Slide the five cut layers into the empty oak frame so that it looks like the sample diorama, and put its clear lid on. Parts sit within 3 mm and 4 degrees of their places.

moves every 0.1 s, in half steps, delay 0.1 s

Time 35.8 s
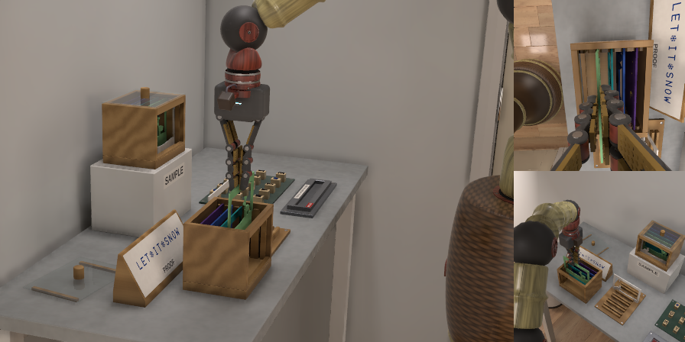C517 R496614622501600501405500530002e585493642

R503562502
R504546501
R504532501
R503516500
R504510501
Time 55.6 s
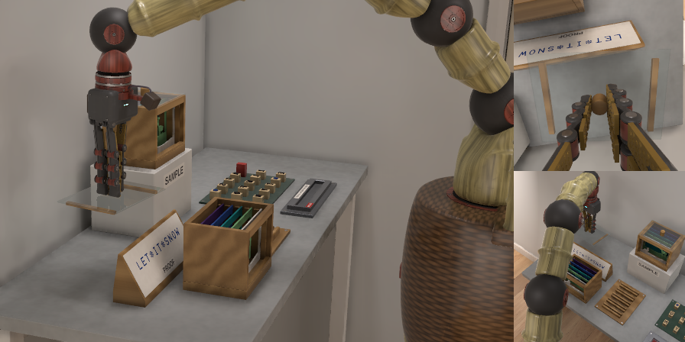C517 R441615620499600499459499409018e540510638

R612498519501492498500
R610496518500492497500
R608494518500492497500
R600498515500494497500
R591498514501494498500
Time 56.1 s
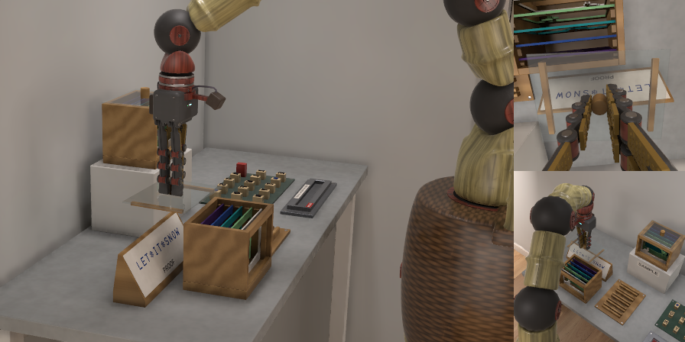C517 R468615624499600500466499406018e560494642

R578502512
R568508512501496498500
R550516509
R535522506
R519520504
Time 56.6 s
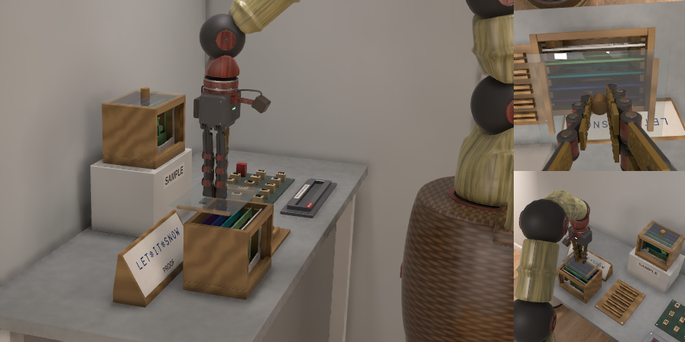C517 R487618627499600500469500405018e572487643

R509510501
hold
R504496501
hold
hold
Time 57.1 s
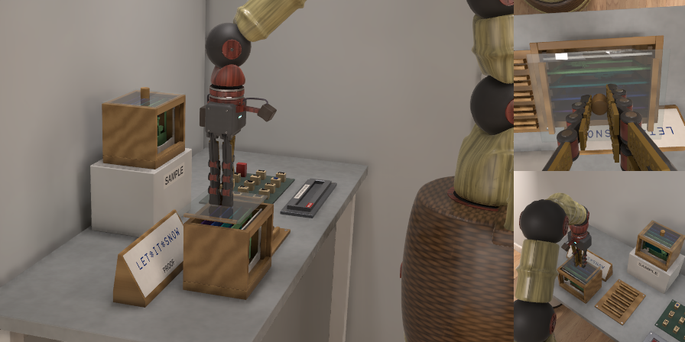C517 R489621627500600500469500405018e572487643

hold
R510496500500498500500
R520498497500496500500
R522500496
R517504497
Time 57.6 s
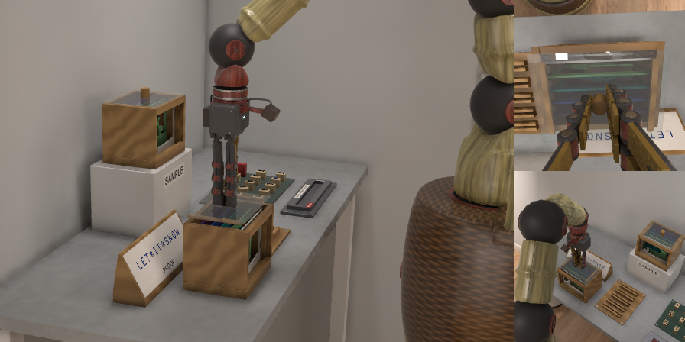C517 R491621627500600500471500404018e573487643

R508506499
R503506500
R502504501
R503504502
R503504502
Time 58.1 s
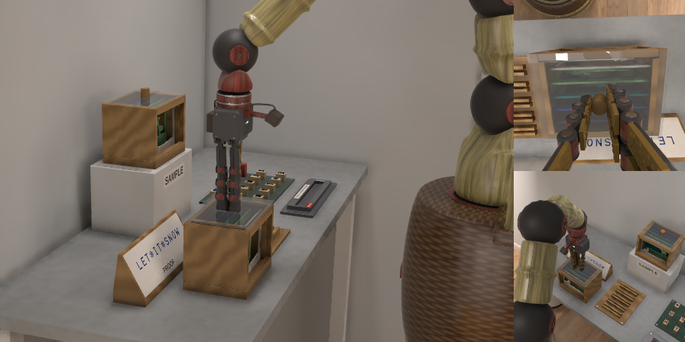C517 R492624627500600500471500404018e573487643

R503504502
hold
hold
R503498500499500502540
R503498500499500502540
R503496500500500500540
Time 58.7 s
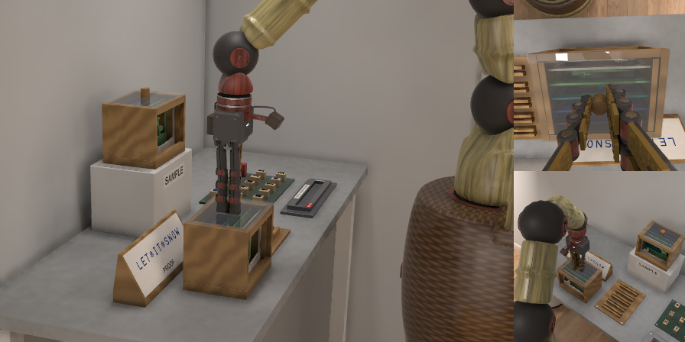C517 R492624627500600500471500404018e572488643

R503494502500500500540
R503494502500500500540
R503492502500500500540
R503482500500500500540
R503468500499500502540
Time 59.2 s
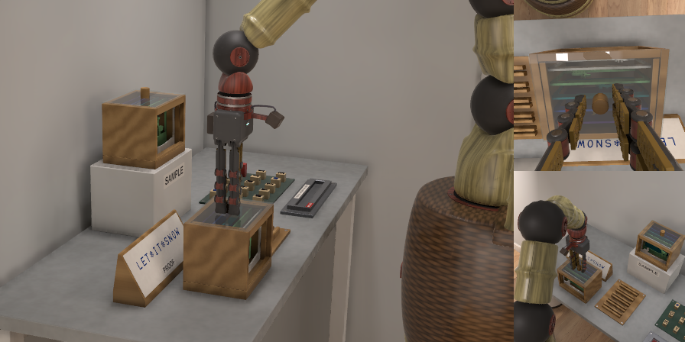C517 R492624627500600500471500404037e572487643

R504456501499500502540
R506450502500500500540
R510442500
R514436498
R521430495
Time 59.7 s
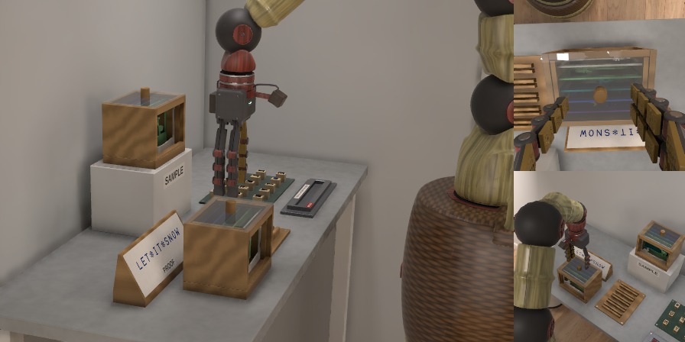C517 R493613626500600500471500404082e578484644

R527428493
R532436493
R529446494
R520468497
hold
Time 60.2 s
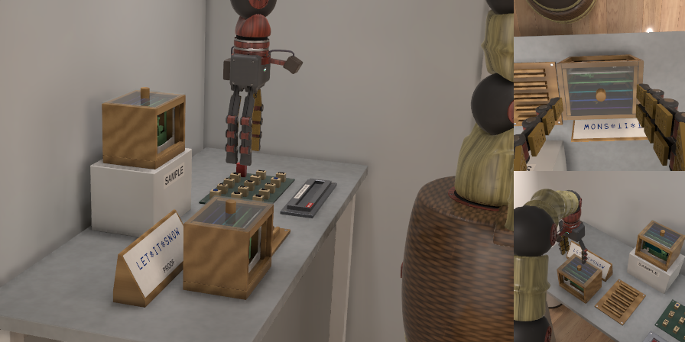C517 R499597625499600500471500404091e589478645

hold
hold
hold
hold
hold
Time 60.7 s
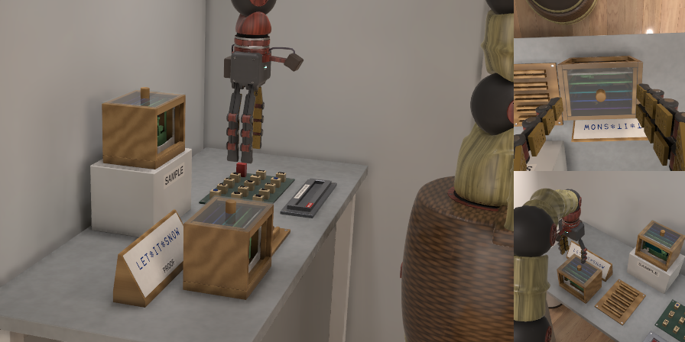C517 R500597625500600500471500404091e590477645

hold
hold
hold
hold
hold
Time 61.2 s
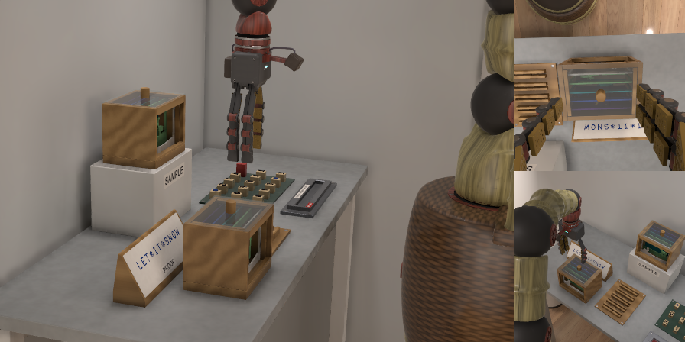C517 R500597624500600500471500404091e590477645

hold
hold
hold
hold
hold
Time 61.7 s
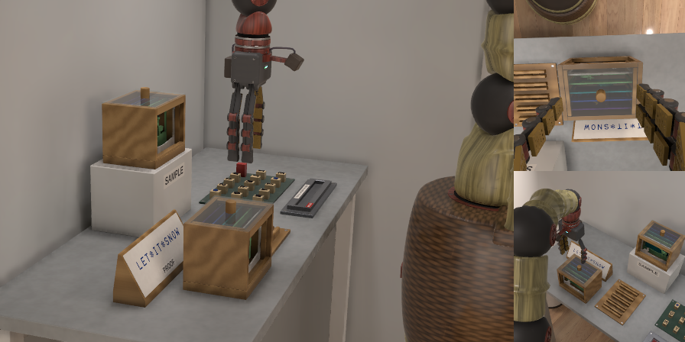C517 R500597625500600500471500404091e590477646

done
